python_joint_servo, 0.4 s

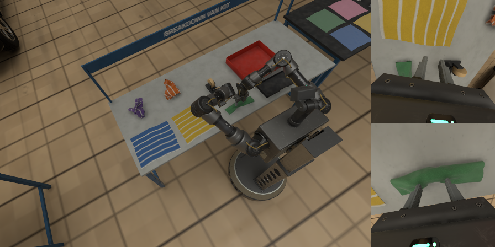R joints 117 -6 -119 101 -54 21 16, 458 12 50, 0 0 -100, 1 -100 0, 57. L joints 127 29 -117 125 -67 0 93, 514 207 146, 37 1 -93, 93 1 37, 28. Torso joints 605. Base. Camera -134 696 1407, 43 -15 -89, -48 -87 -9
right.servo_j([2.043, -0.097, -2.077, 1.761, -0.948, 0.367, 0.275])
right.gripper.move(0.057)
left.servo_j([2.223, 0.505, -2.041, 2.178, -1.168, 0.006, 1.625])
left.gripper.move(0.028)
torso.move(0.605)
base.move(0.000, 0.000, 0.000)

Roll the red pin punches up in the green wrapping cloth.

right.servo_j([2.035, -0.101, -2.080, 1.757, -0.947, 0.361, 0.276])
right.gripper.move(0.045)
